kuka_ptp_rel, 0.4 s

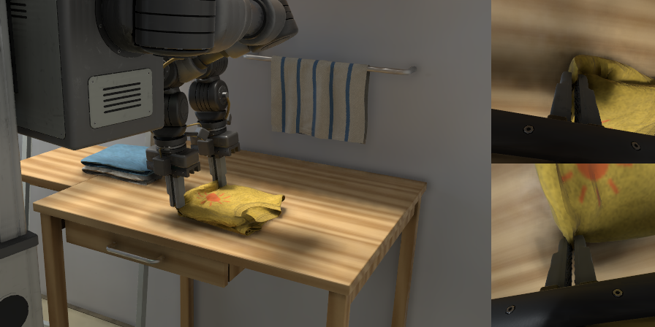R joints 87 -13 -119 103 -67 -13 21, 371 30 36, 10 -3 -99, 6 -100 4, 6. L joints 84 7 -112 84 -59 -6 -9, 533 46 36, 8 -10 -99, 7 -99 11, 6. Torso joints 738. Base. Camera -528 -834 524, 76 57 -31, 61 -79 3

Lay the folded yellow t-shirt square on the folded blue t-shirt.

R: PTP_REL {A1 0.73, A2 -0.03, A3 1.60, A4 -1.12, A5 0.94, A6 -0.04, A7 -0.77}
R: GRIP(5.6)
L: PTP_REL {A1 0.94, A2 3.34, A3 0.31, A4 2.73, A5 1.21, A6 -1.10, A7 -1.48}
L: GRIP(5.8)
